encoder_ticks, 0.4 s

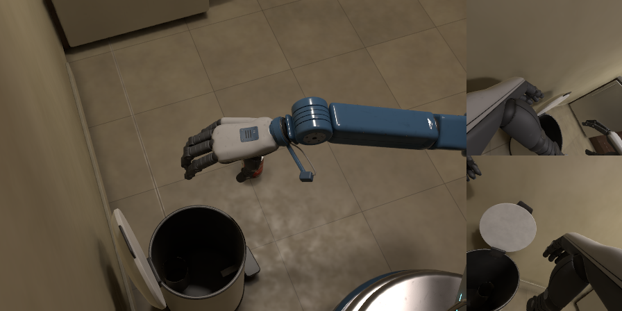R joints 6 28 -22 115 28 -48 2, 690 -139 519, 34 19 -92, 80 46 38, 110, tips 21 0 177, 30 133 178, 6 132 178, -18 133 173, -39 135 152. L joints -22 18 13 132 54 -54 60, 549 232 625, 34 -88 -32, -86 -43 27, 136, tips 21 15 175, 30 -148 177, 6 -149 178, -18 -150 173, -40 -147 146. Torso joints 113. Camera 395 387 1734, 20 -43 -88, -90 -43 0
2120,2369,1801,3355,2368,1503,2067,110,21,0,177,30,133,178,6,132,178,-18,133,173,-39,135,152,1799,2258,2198,3554,2659,1439,2736,136,21,15,175,30,-148,177,6,-149,178,-18,-150,173,-40,-147,146,113

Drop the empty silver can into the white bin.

2121,2376,1804,3356,2375,1500,2067,110,21,1,177,30,133,178,6,132,178,-18,132,173,-39,135,152,1800,2258,2198,3555,2658,1439,2737,136,21,15,175,30,-148,177,6,-149,178,-18,-150,173,-40,-147,146,112
